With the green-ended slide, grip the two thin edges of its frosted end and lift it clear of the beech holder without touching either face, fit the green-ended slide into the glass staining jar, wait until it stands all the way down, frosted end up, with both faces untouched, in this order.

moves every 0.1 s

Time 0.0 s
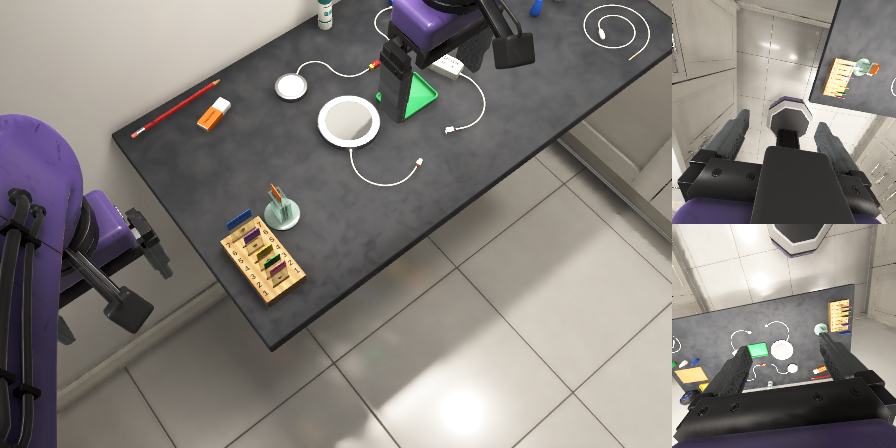C565 R525625353500600500422500438094e593556306 L448635299500600500578500562094e475559222

R500500500500500500494
R496501497501495498500
R488504493504486495487
R480507488507474491500
R473511485510464488493
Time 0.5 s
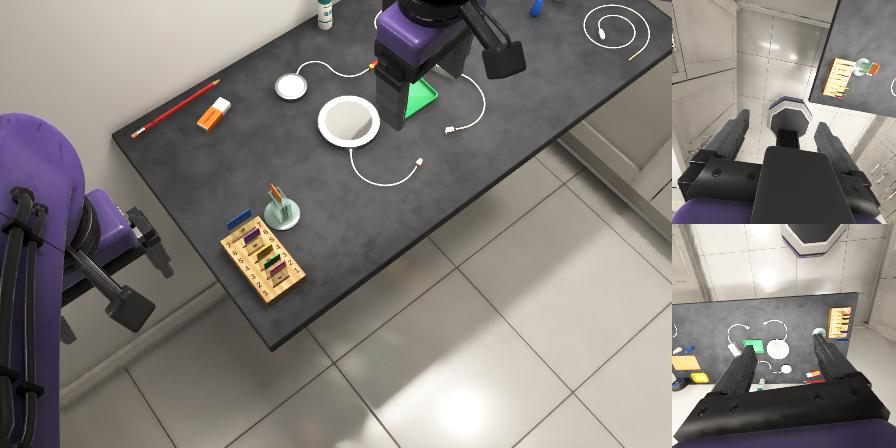C565 R521626351505600505433507426072e589556305 L448635299500600500578500562094e475559222

R471514484511458486500
R471517485512454485492
R473518486512453485500
R474519488512453485494
R475520489513453485500
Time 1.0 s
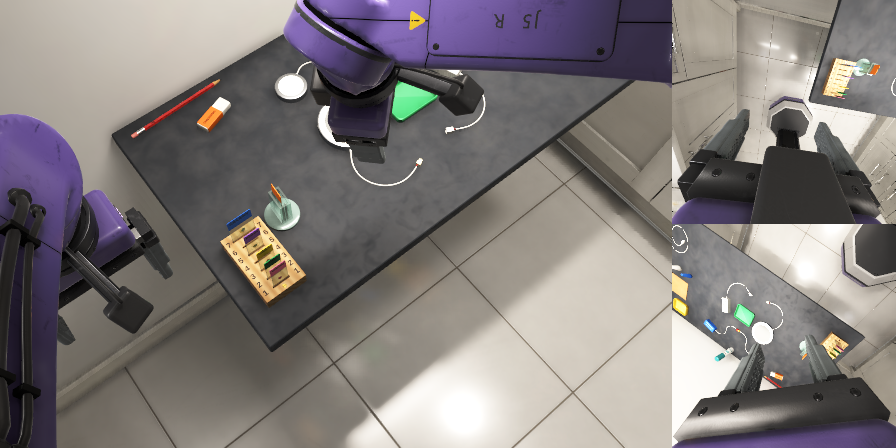C565 R510633345515595528492529405058e577557300 L448635299500600500578500562094e475559222

R476520490513453485493
R476520490513453485500e481501483
R476520490512453484493
R476521490513453484500
R476521490513454485493
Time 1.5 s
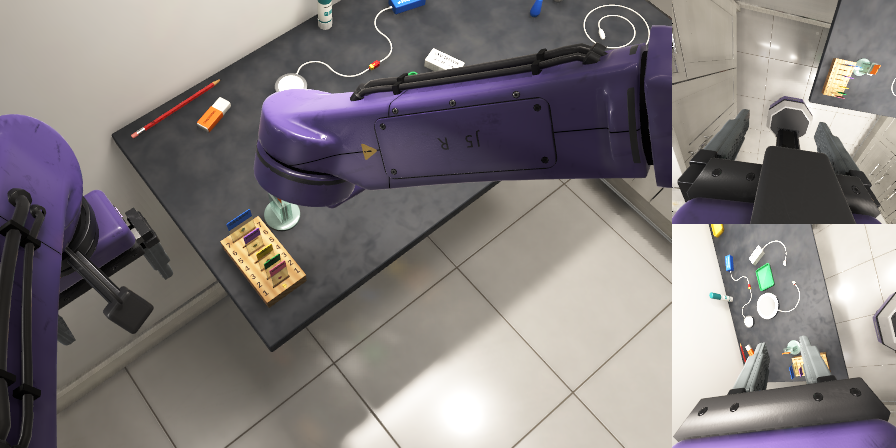C565 R500641342509585552557539428037e569558294 L448635299500600500578500562094e475559222

R476522490513453485500
R476523490512453485500
R476525489512453485500
R476526489512453485500e489503492
R476527488512453485500e488504491
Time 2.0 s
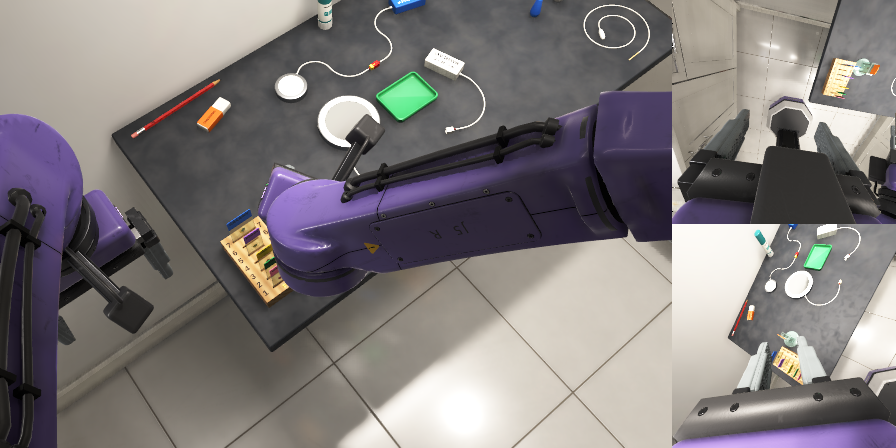C565 R491651338487575565594530485037e565559291 L448635299500600500578500562094e475559222

R477529488512453484500e488506494
R477531487512453484500e490511505
R477535487512453485500e489513509
R479539487511457487500e488518515
R481543488509464489500e485523518
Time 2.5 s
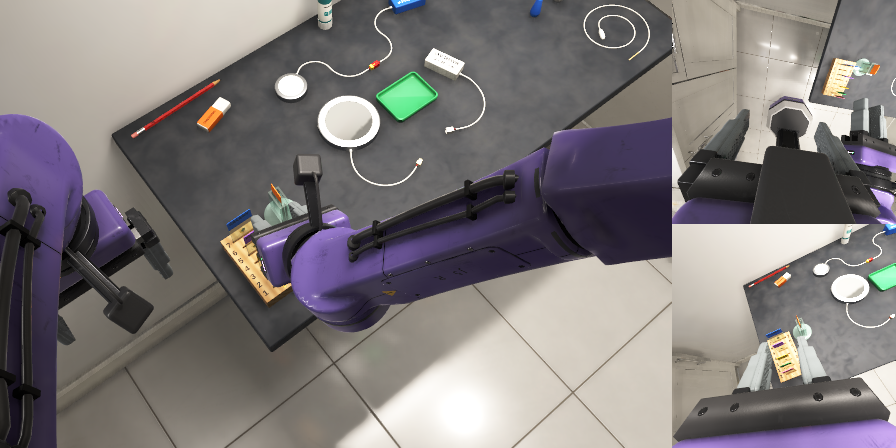C565 R481664333462570560588507548037e560563292 L448635299500600500578500562094e475559222

R486541490507475492500e485525516
R490535494504486496500e487524516
R494525497e492519513
hold
hold
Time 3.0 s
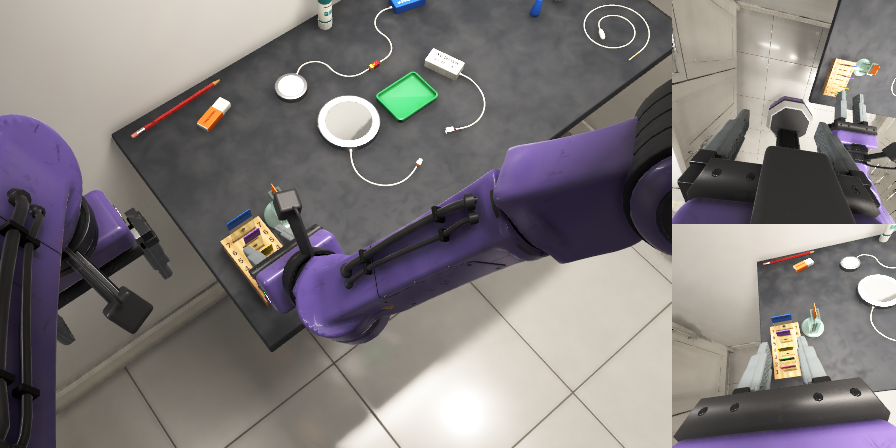C565 R478676330455569557578500562037e555572298 L448636299500600500578500562094e475559222

hold
hold
R500501500
R500505500
R499509500
R499512499
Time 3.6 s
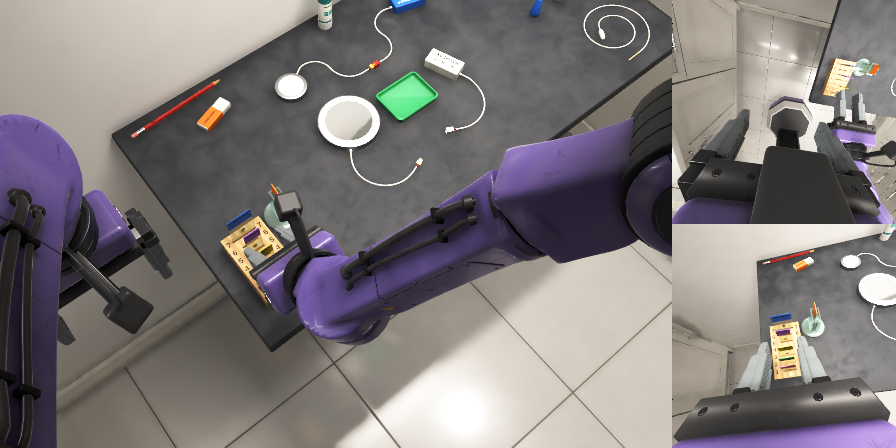C565 R478677330455569557578500562037e555573298 L448635299500600500578500562094e475559222

R499513499e496511508
R500512500e498511511
R500512500e499512512
hold
R500505500
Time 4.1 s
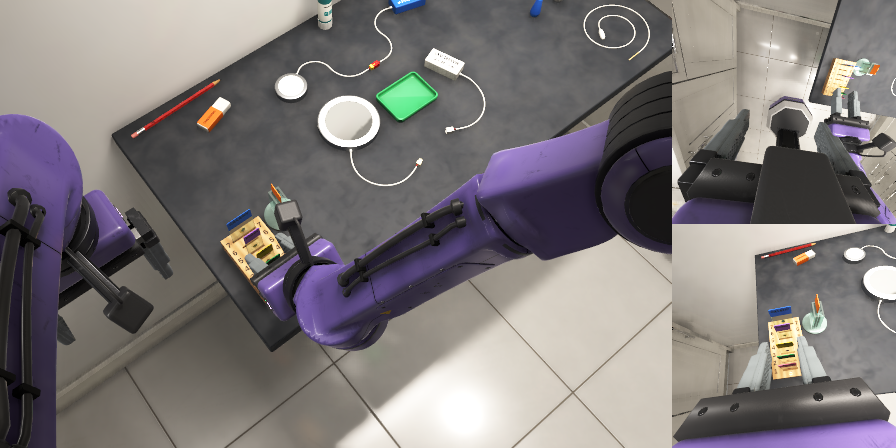C565 R478682330455569557578500562037e554577302 L448635299500600500578500562094e475559222

hold
R500500500500500500496
hold
R500500500500500500496
hold
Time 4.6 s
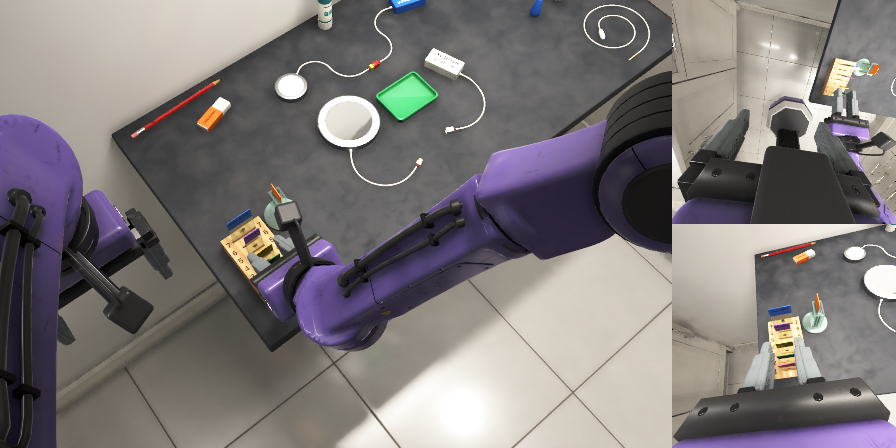C565 R478682330455569557578500562030e554578302 L448635299500600500578500562094e475559222

R500500500500500500496
hold
R500500500500500500496
hold
R501500500500500500496
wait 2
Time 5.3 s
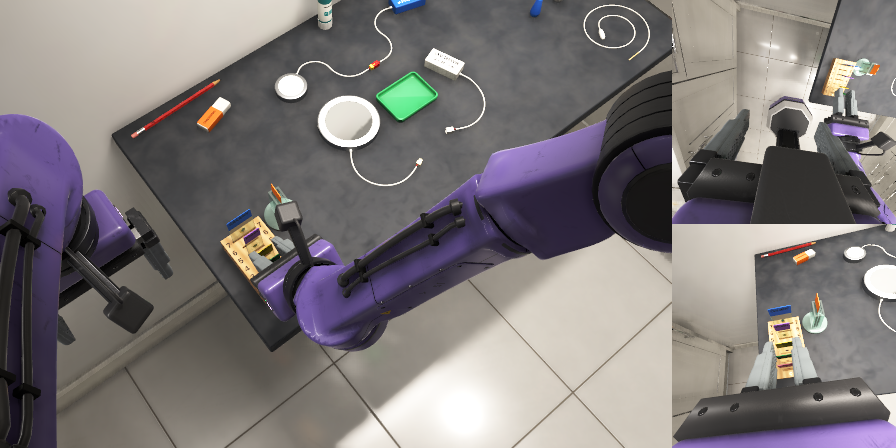C565 R478682330455569557578500562024e554578302 L448635299500600500578500562094e475559222

hold
R500495500
R500489500
R500483500
R500478500
R500470500
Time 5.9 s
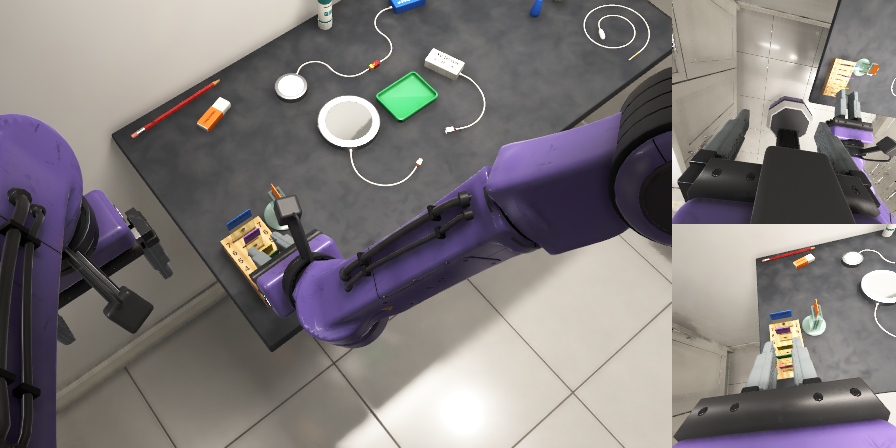C565 R478678330455569557578500562024e556575302 L448635299500600500578500562094e475559222

R500462500
R500458499500498500500
R500459500500495500500e522476496
R499466503500489500500e524480502
R498474507500483500500
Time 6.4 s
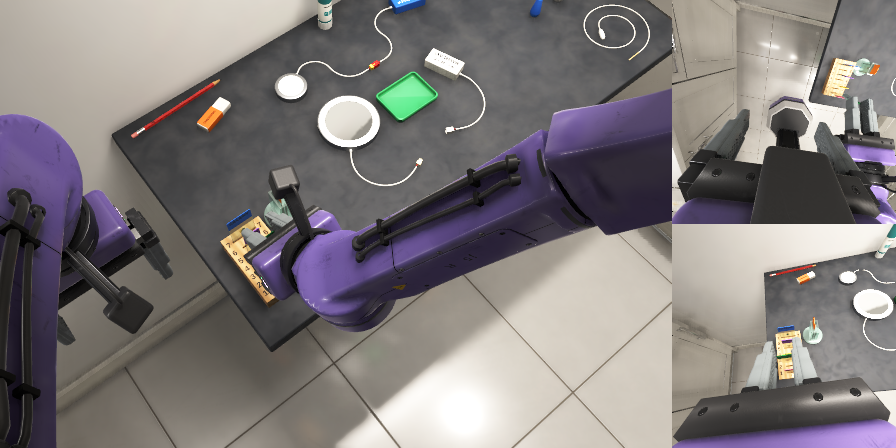C565 R478663330453569555576500566024e563566300 L448635299500600500578500562094e475559222

R498482511500478500500
R498487514499476500500
R499491515499475500500
R500494515500475500500
R500496514500475500500
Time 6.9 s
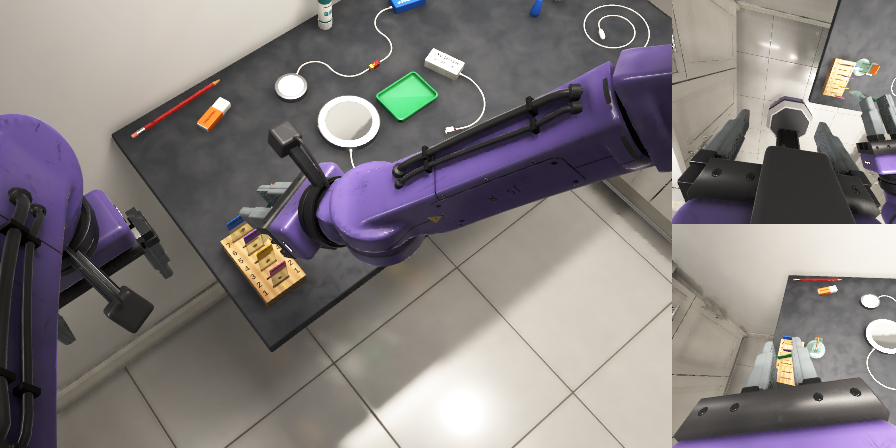C565 R477657336438570537551500586024e574564308 L448635299500600500578500562094e475559222

R499497514500476500500
R499497514500476500500
R499498513500476500500
R500498513500475500500
R501499513500475500500
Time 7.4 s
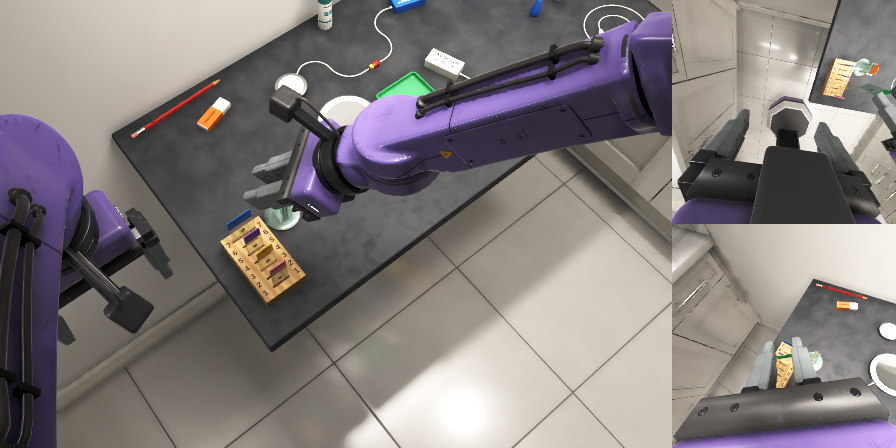C565 R476657341430570515520499598024e576565309 L448635299500600500578500562094e475559222

R502500513500475499500
R502501513500475499500
R502502513500475499500
R502503513500475499500
R503503514499476500500
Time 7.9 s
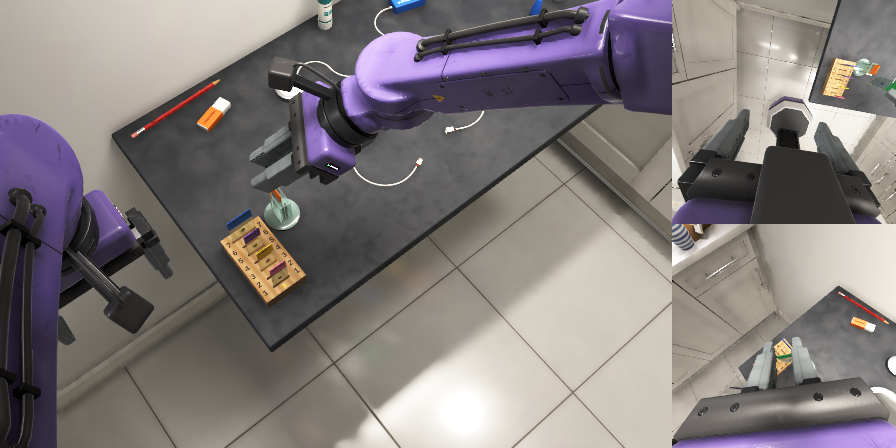C565 R477657346430570490486499599024e573570313 L448635299500600500578500562094e475559222

R503504515500476500500
R504506516500476500500
R504508515500476500500
R504511513500477500500
R503512511500479500500
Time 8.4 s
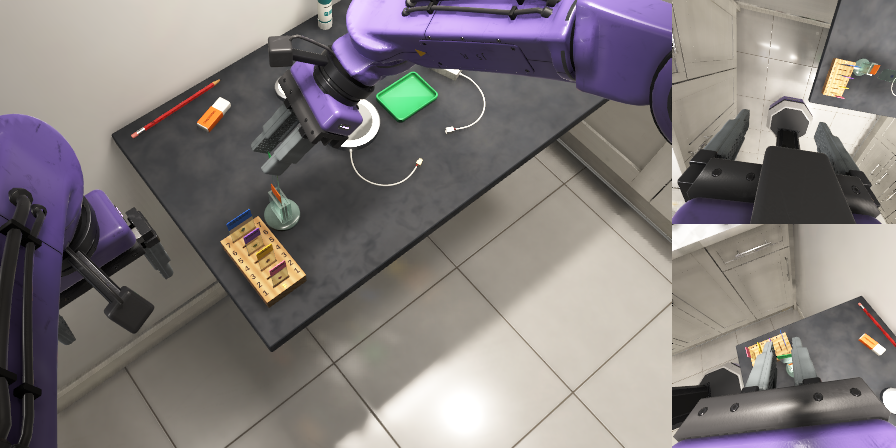C565 R478659352437570468454500589024e570583320 L448635299500600500578500562094e475559222

R503510507500486500500
R501506504500492500500
hold
hold
hold
